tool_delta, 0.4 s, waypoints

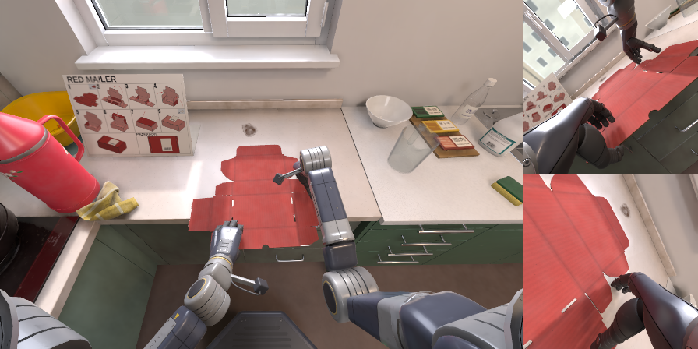R 154 642 452, 30 95 -11, -25 19 95, 96, tips 15 -13 123, 21 104 124, 4 107 125, -13 107 122, -28 105 102. L -73 650 251, 3 94 34, -9 34 -93, 44, tips 15 -17 124, 21 -76 126, 4 -76 125, -12 -78 122, -28 -80 109. Base. Head 0 52. Camera 1467, 0 79 61, 100 0 0

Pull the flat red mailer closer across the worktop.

R500500501500500499500t500501500i500491503m500499500r500500500l500500500 L494485506500501503500t500501500i500500500m500500500r500500500 B500500500
